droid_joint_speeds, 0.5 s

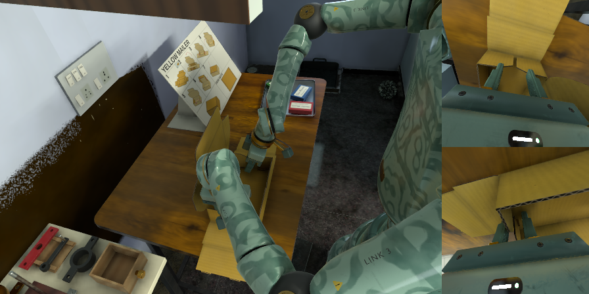R joints 90 14 -125 90 72 -61 110, 504 -69 21, 35 2 -94, -6 100 0, 26. L joints 57 32 -63 93 94 -104 -3, 491 145 75, 2 -15 -99, 100 6 1, 49. Torso joints 319. Base. Camera 295 527 730, 32 -64 -70, -93 -33 -13

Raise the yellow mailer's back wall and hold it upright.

[0.00, 0.00, 0.00, 0.01, 0.00, 0.00, 0.01, 0.76, 0.00, 0.00, 0.00, 0.00, 0.00, 0.00, 0.00, 0.54, 0.000, 0.000, 0.000, 0.000]
